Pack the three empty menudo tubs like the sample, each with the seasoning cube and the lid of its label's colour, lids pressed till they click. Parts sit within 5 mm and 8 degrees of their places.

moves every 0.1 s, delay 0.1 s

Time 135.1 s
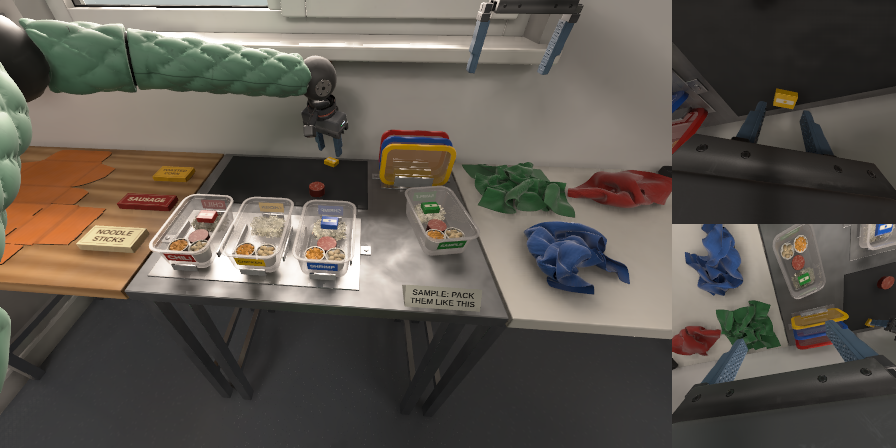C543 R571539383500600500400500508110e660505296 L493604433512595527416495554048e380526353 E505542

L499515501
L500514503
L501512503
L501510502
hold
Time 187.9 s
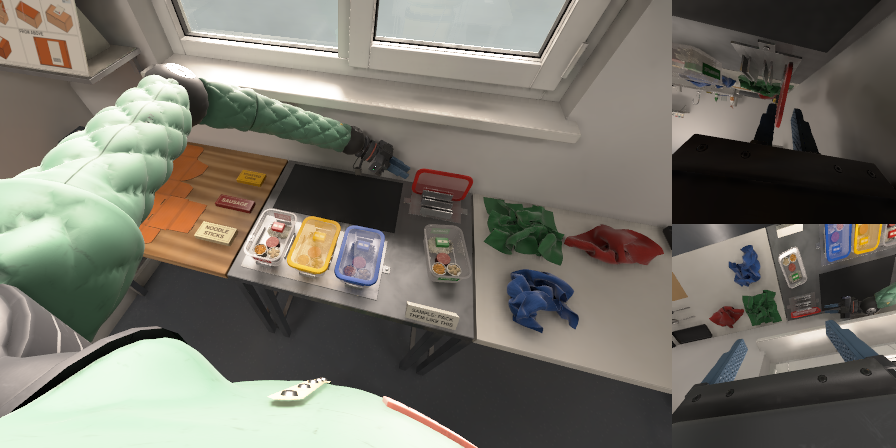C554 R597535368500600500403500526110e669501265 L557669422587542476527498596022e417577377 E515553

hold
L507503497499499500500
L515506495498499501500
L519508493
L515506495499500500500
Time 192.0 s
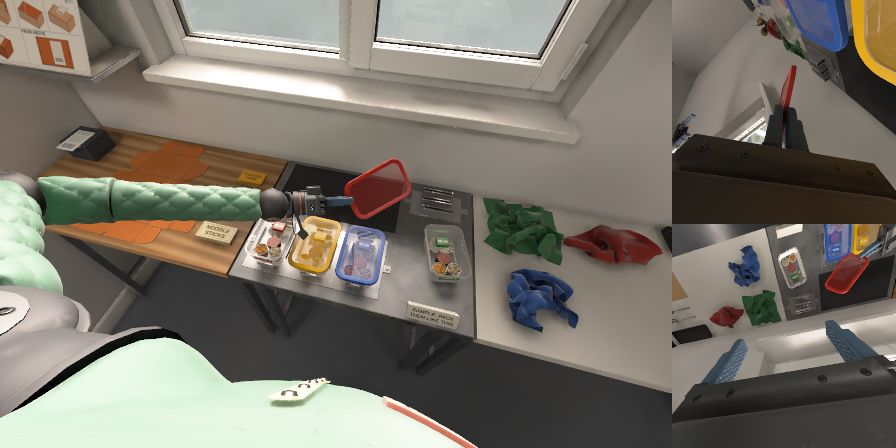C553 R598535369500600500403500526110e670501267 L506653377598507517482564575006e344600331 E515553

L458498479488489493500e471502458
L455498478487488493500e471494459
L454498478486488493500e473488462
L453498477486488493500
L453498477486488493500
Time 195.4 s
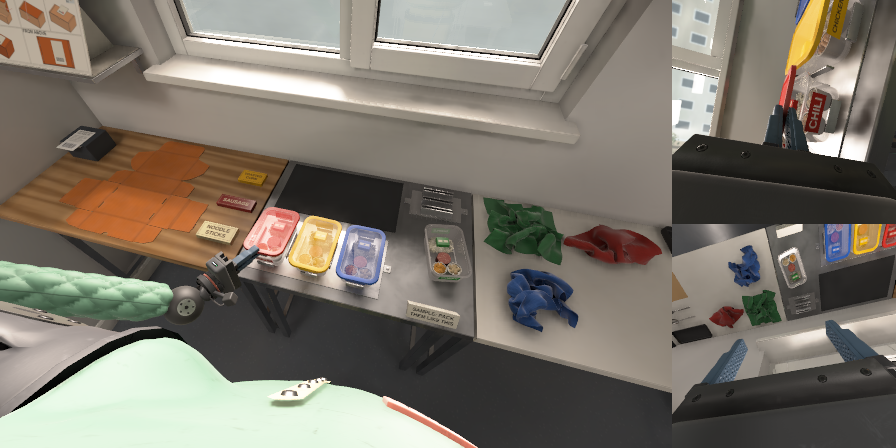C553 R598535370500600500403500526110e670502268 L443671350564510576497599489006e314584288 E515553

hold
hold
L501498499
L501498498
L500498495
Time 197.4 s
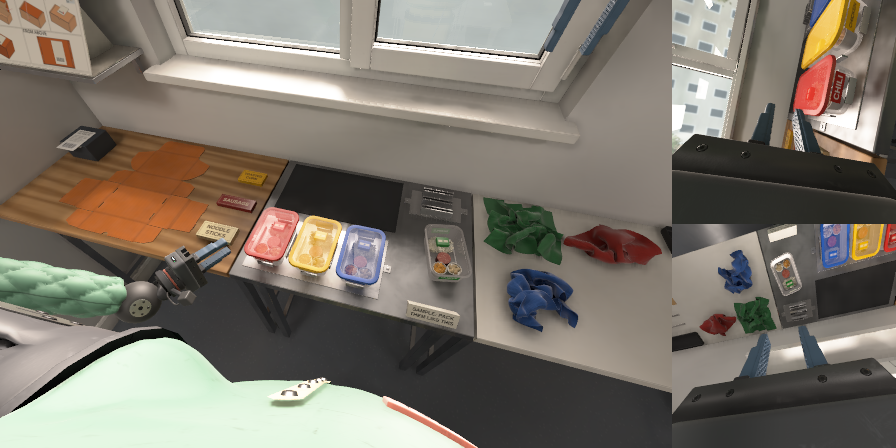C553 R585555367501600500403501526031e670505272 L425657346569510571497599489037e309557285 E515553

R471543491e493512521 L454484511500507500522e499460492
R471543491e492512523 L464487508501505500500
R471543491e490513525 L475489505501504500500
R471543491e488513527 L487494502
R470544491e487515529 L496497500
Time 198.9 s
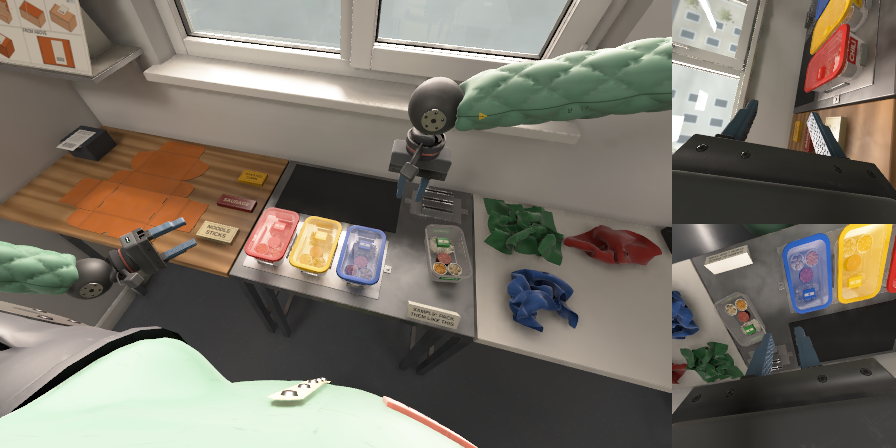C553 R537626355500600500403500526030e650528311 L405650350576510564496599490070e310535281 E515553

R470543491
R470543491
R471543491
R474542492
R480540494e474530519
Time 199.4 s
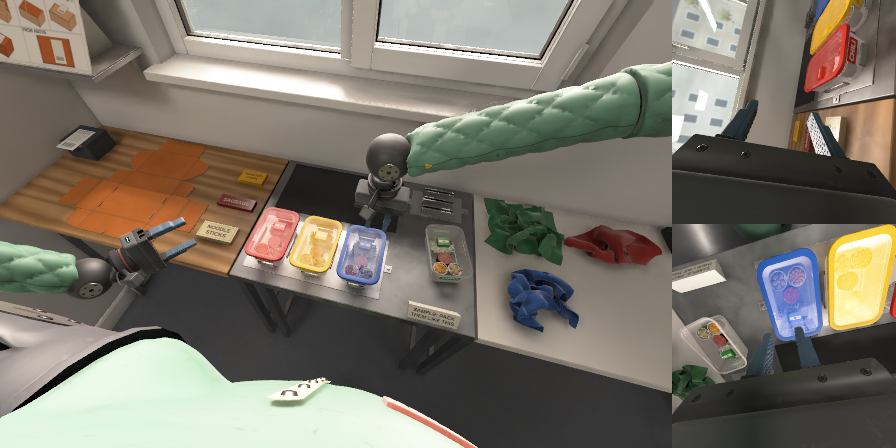C553 R521650352500600500403500526030e636542325 L405650350576510564496599490070e311535281 E515553

R487536496e480525514
R494532498
R498531497
R500528498
R500525499
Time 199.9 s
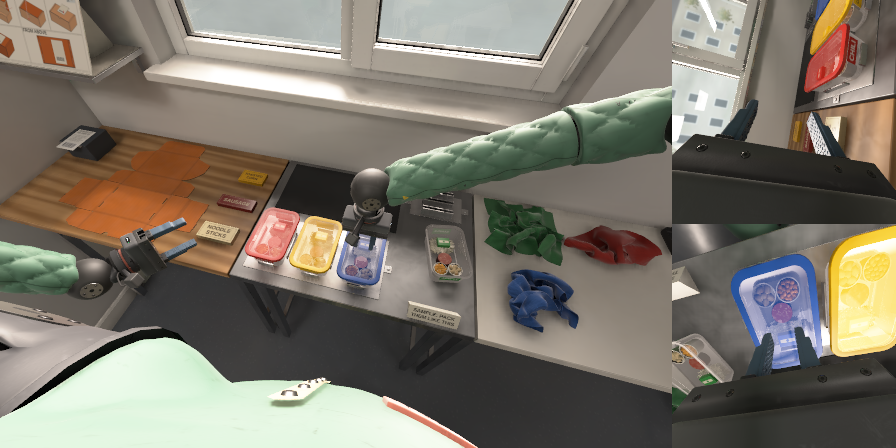C553 R516669350500600500403500526030e628556331 L406650350576510564496599490070e311536281 E515553

R501519499
R501514499
R501512499
R500514498
R500514498
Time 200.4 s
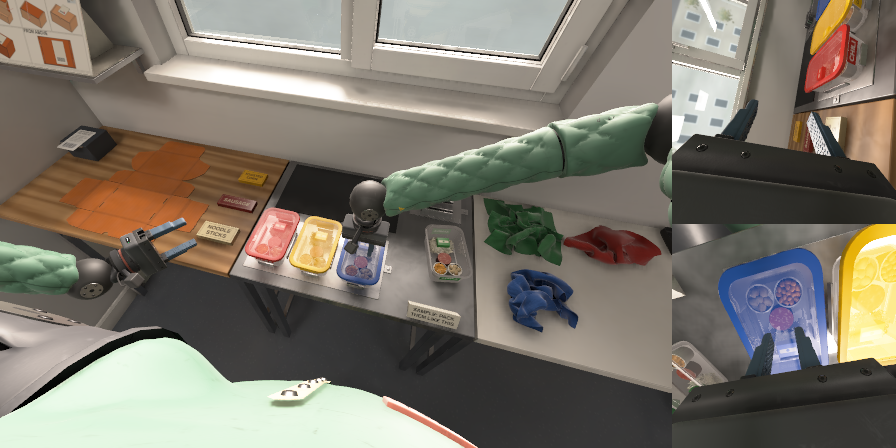C553 R516676351500600501403500526030e626562332 L406650351576510564496599490070e311536281 E515553

hold
hold
hold
R501504498
R500493498e497495502
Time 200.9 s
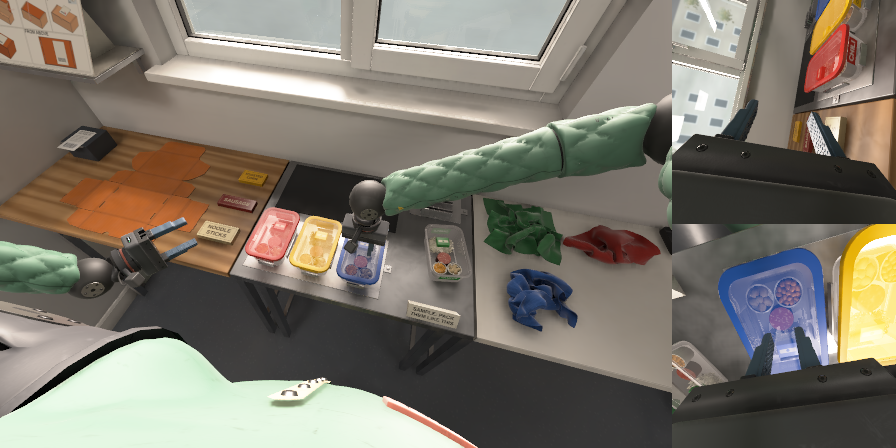C553 R516676352500600500403500526030e626562333 L405651351576510564496599490070e311536282 E515553

R493482500e495489504
R484474502e487487508
R470480506e473493515
R458492509
R449498512
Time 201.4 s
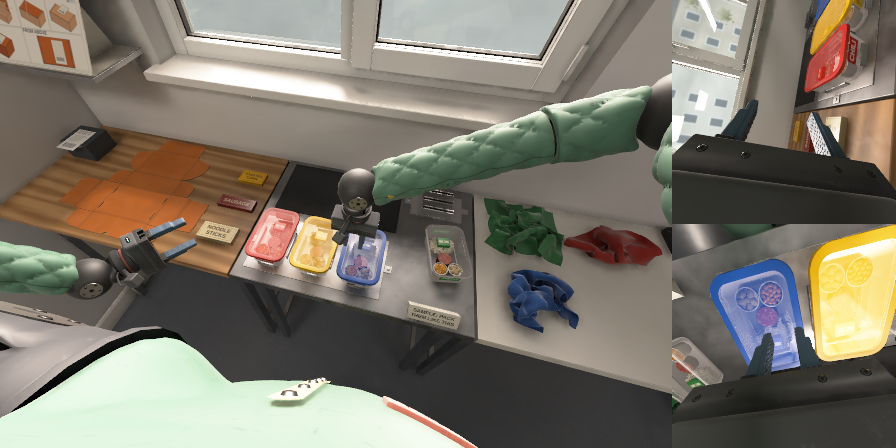C553 R506669353500600500403500526030e621558335 L405650350576510564496599490070e310536281 E515553

R450500512
R456501511
R466503509
R481510504
R494515500
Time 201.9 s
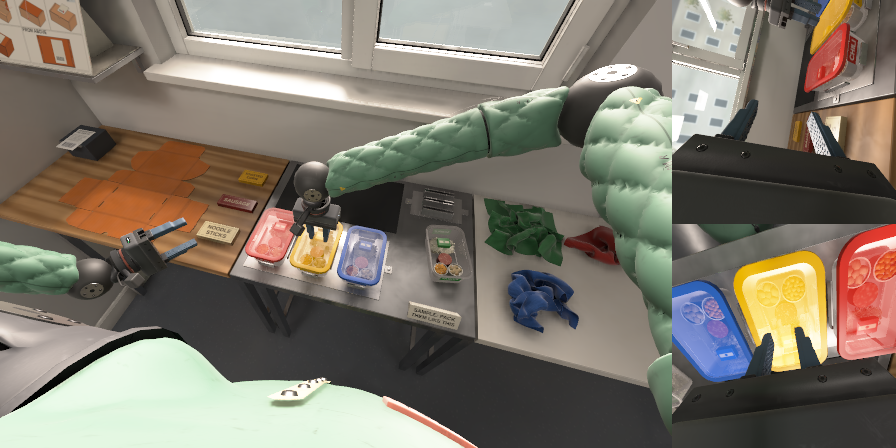C553 R485670359500600500403500526030e600563343 L406651350576510564496599490070e311536280 E515553

R500517499
R501514499e491509502
R501512499e491508502
R500513499
R500514499
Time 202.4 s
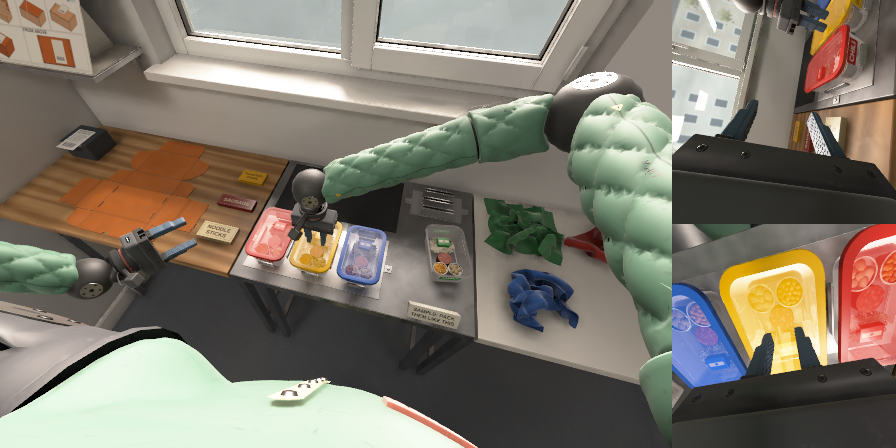C553 R483676360500600500403500526030e597566345 L406650350576510564496599490070e311535281 E515553

hold
hold
hold
R500503499
R499493499
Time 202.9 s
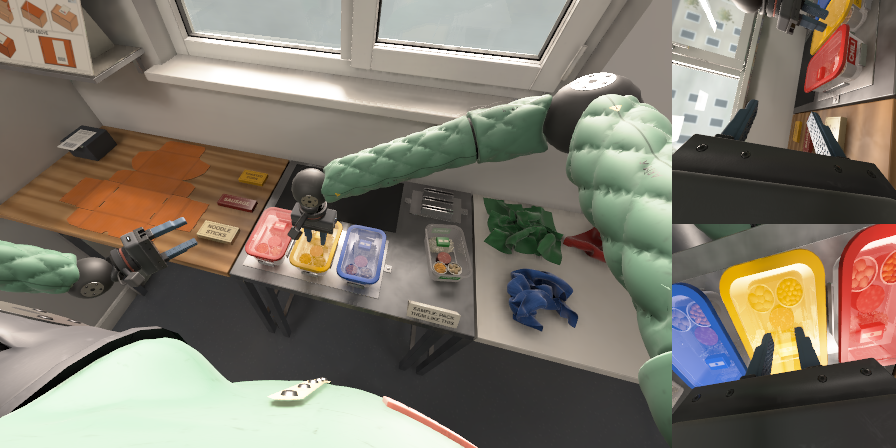C553 R483676360500600500403500526030e596566345 L406650351576510564496599490070e311536282 E515553

R493482500
R485474501
R471480505
R458491510
R450498511
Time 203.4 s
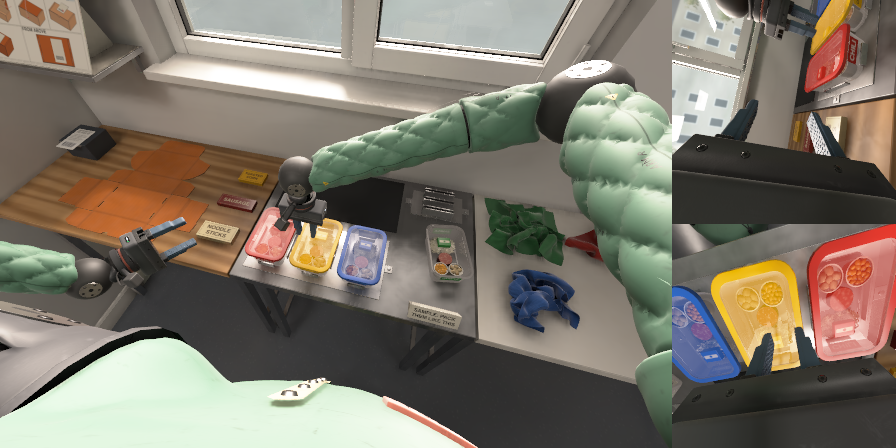C553 R474668361500600500403500526030e592563346 L406650350576510564496599490070e311535280 E515553

R450499513
R456501512
R466504508
R482510503
R494515500
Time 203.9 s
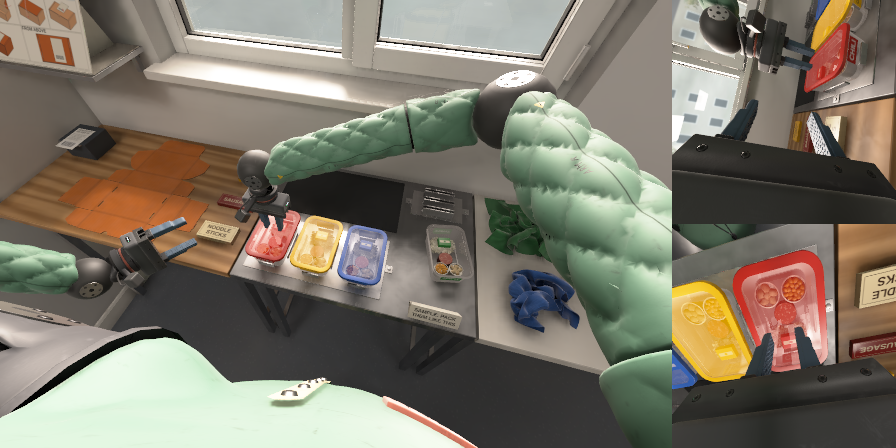C553 R452670367500600500403501526030e570568349 L407650350576510564496599490070e312535280 E515553

R500516499
R501514499
R501511499
R501514499
R501514499
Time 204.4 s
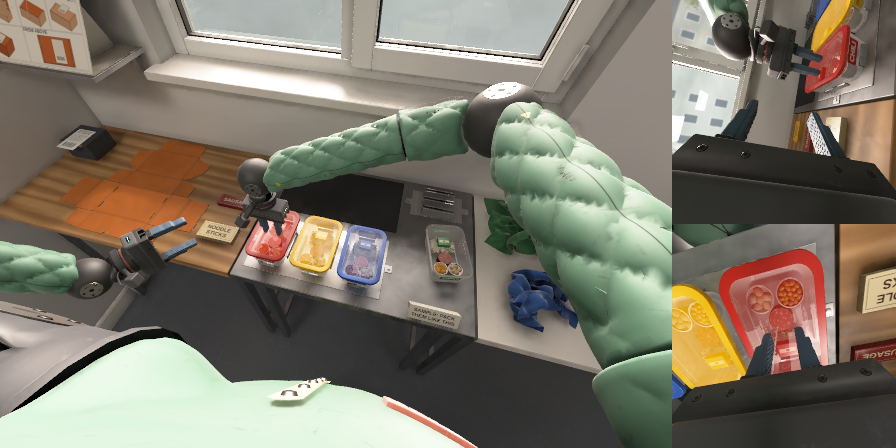C553 R451675368500600500403500526030e567572349 L406650350576510564496599490070e311535281 E515553

hold
R501513500
hold
R501512500
R501502500
R501490500
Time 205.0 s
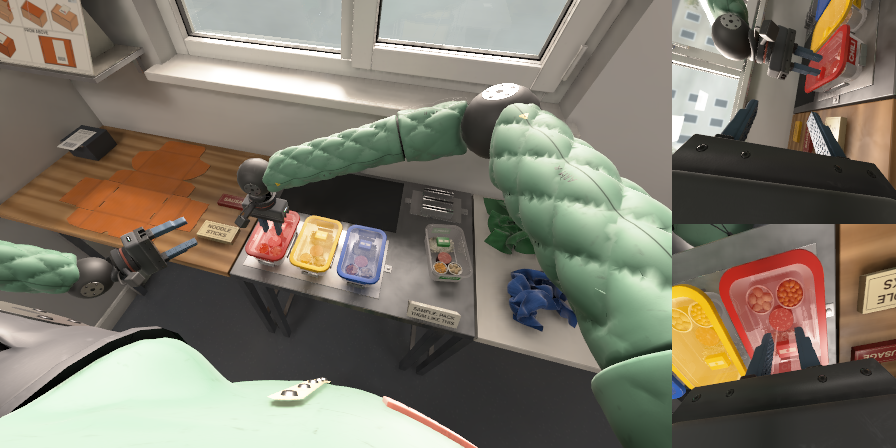C553 R451676369500600500403500526030e566572350 L406650351576510564496599490070e311536282 E515553

R503476499e500484502
R507465496e505478502
R521467491
R536474488500500500540
R547479487500500500540
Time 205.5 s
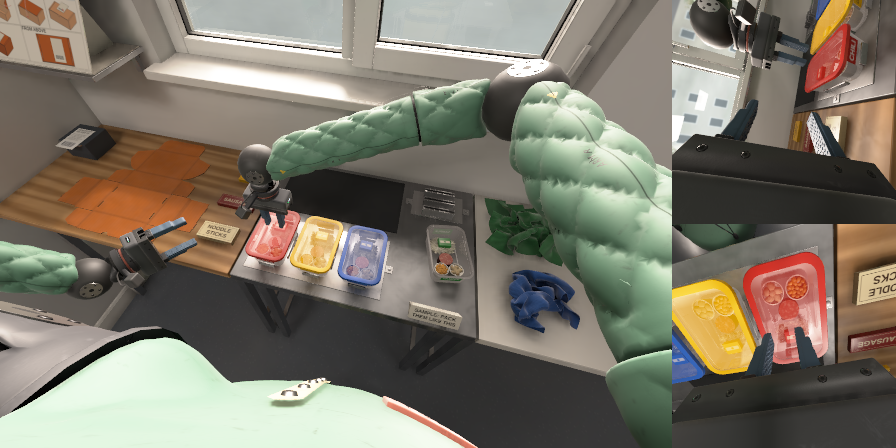C553 R457664366500600500403500526030e573564349 L407650350576510564496599490070e312535280 E515553

R552482486500500500540
R554483485500500500540
R553484485499500500540
R554483484499500500540
R554483484e546485483
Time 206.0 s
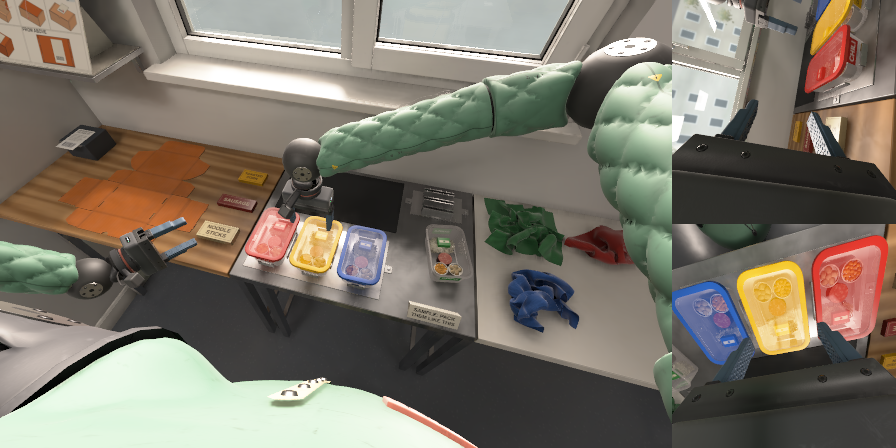C553 R484655359500600500403499526100e598555344 L406650350577510564496599490070e311535280 E515553

R555483484e545482481
R555483484e546483478
R555483485e546486475
R555484485
R554482485
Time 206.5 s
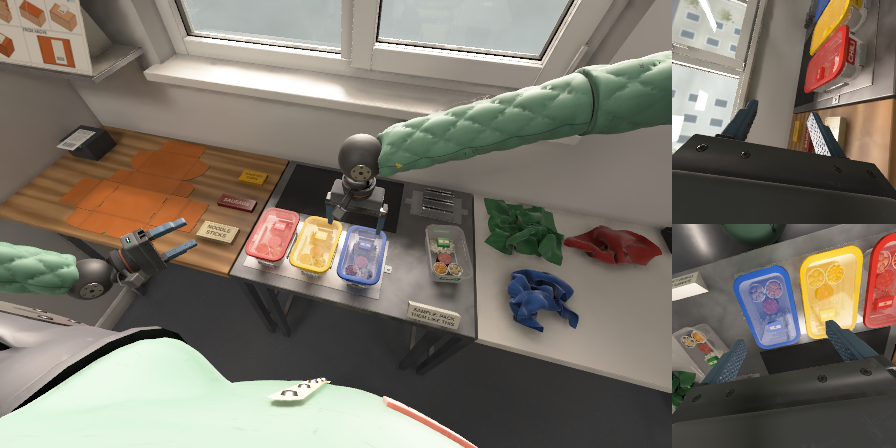C553 R512646351499600500403499526110e625546332 L406650350577510564496599490070e311535281 E515553

R553483484
R552484485e541486466
R549484486e539487465
R539487489
R528491491
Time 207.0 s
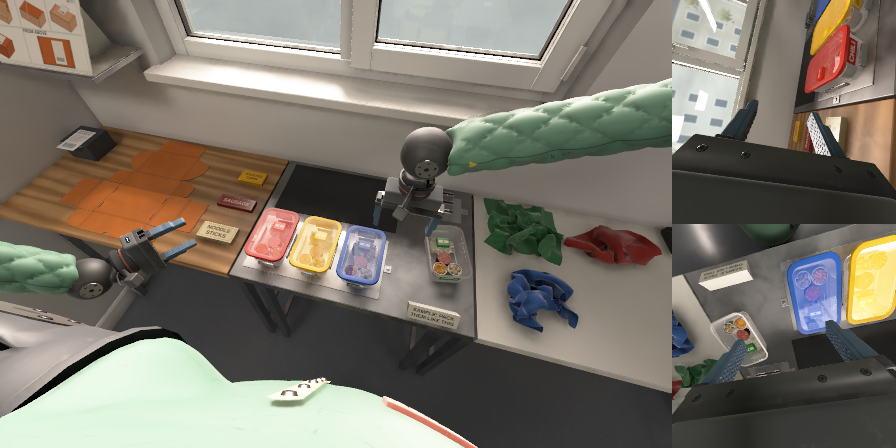C553 R538638344499600500403499526110e650538313 L405650350576510564496599490070e310536281 E515553

R515495495
hold
hold
hold
hold
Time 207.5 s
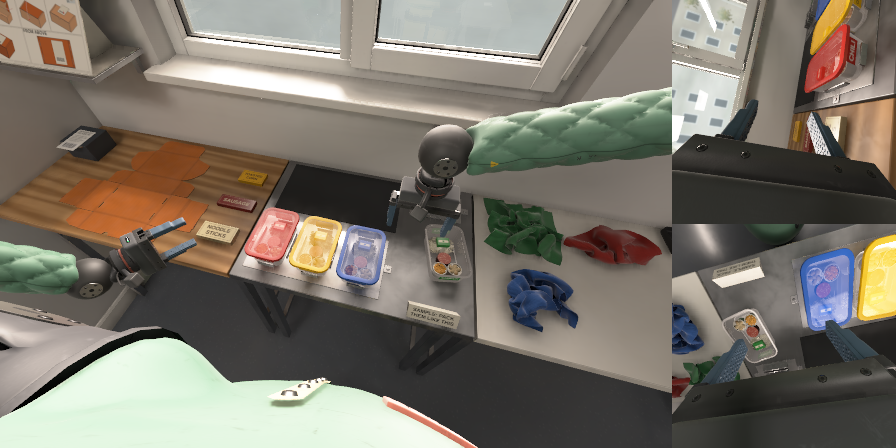C553 R543637343500600500403500526110e656537307 L405650351576510564496599490070e310536281 E515553

hold
R502498497
R502498497
R502498498
hold
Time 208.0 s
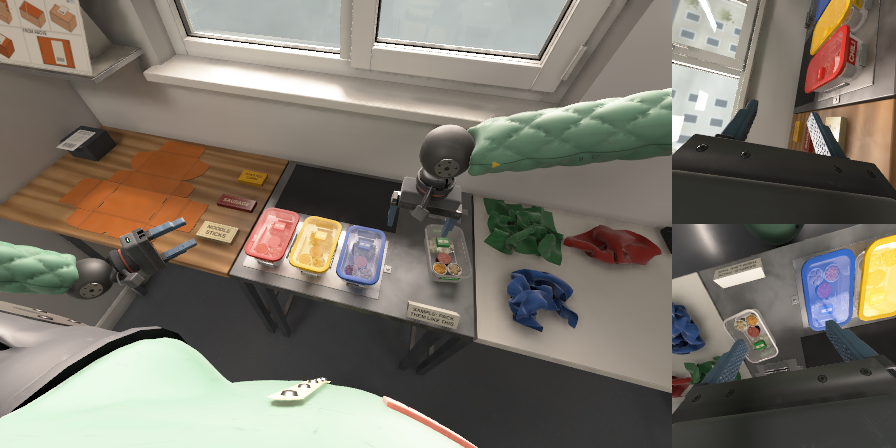C553 R544637343500600500403500526110e656537306 L405650351576510564496599490070e310536281 E515553

hold
hold
hold
hold
hold
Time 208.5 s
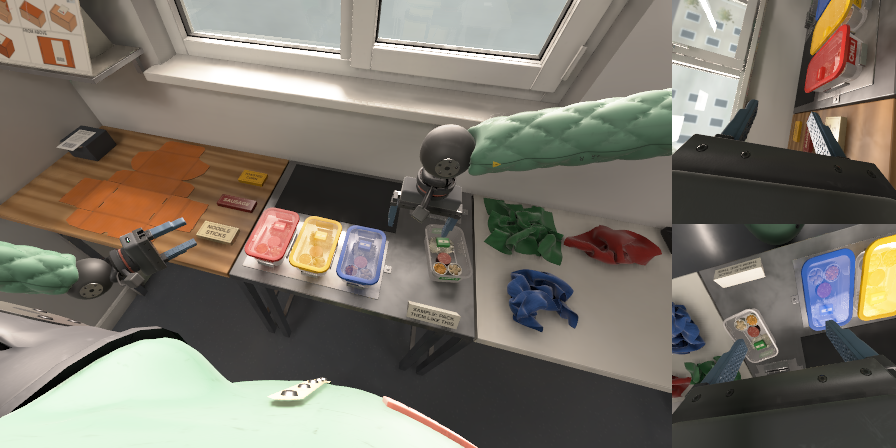C553 R544636343500600500403500526110e656537306 L405650351576510564496599490070e310536281 E515553

hold
hold
hold
hold
hold
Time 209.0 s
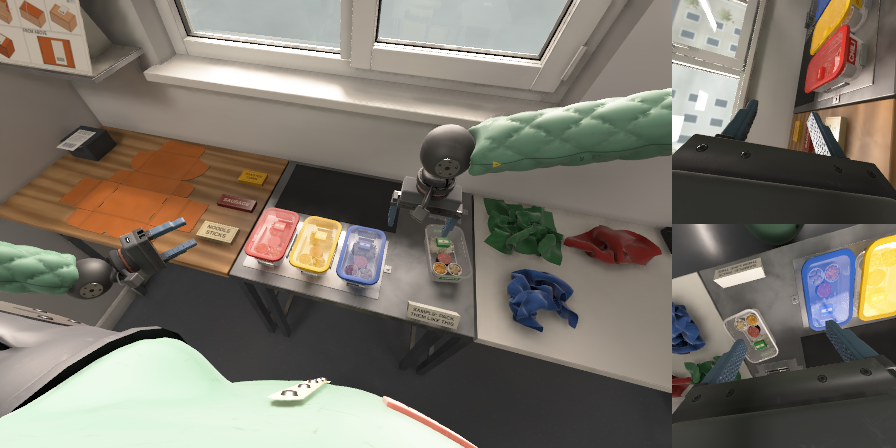C553 R544636343500600500403500526110e656537306 L405650351576510564496599490070e310536281 E515553

done
